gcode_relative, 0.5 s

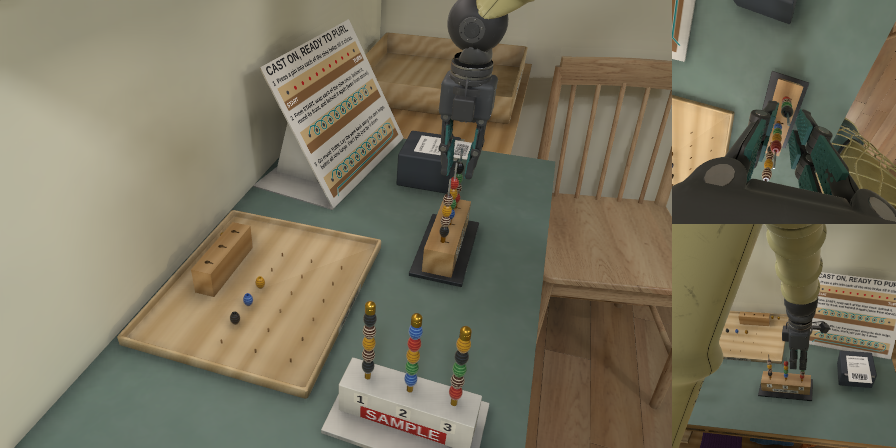R 636 -376 961, 0 0 -100, -100 -9 0, 26. Base. Camera 454 513 1443, 35 -75 -57, -91 -42 0

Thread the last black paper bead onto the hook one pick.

G91 G1 X18.3 Y28.8 Z84.3
